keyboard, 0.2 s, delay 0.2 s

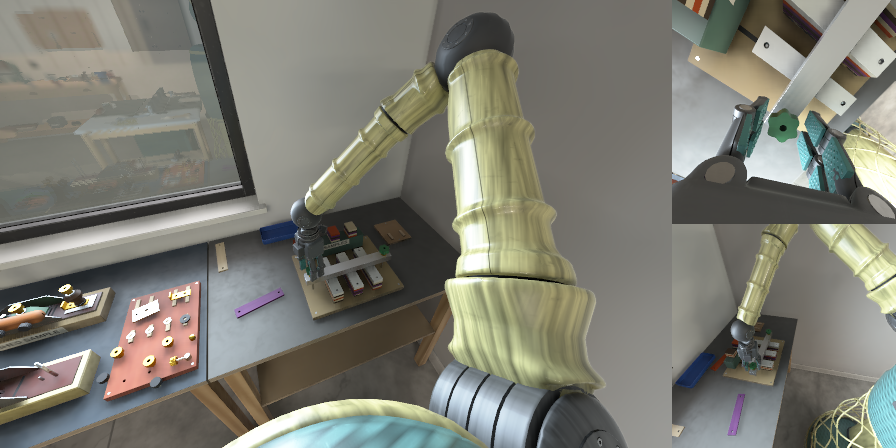R -82 645 553, 0 100 0, 63 0 -77, 50. Base. Camera 757, 0 63 77, 100 0 0

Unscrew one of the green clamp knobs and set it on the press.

> s1 e25
